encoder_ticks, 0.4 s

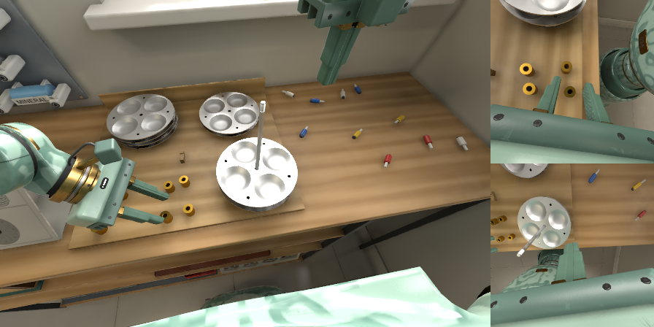R joints 128 43 -85 114 -109 128 20, 416 -170 273, 0 1 -100, 17 -99 0, 0. L joints 103 65 -104 137 117 -57 -21, 345 129 72, -10 -59 -80, -99 16 0, 36. Torso joints 238. Base. Camera 179 -12 438, 54 -9 -84, -17 -99 0
3507,2538,1086,3349,813,3504,2272,0,3216,2793,870,3609,3376,1395,1809,36,238,0,0,2048

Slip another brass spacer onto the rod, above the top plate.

3506,2538,1086,3350,812,3503,2273,0,3207,2805,872,3607,3384,1402,1782,33,238,0,0,2048
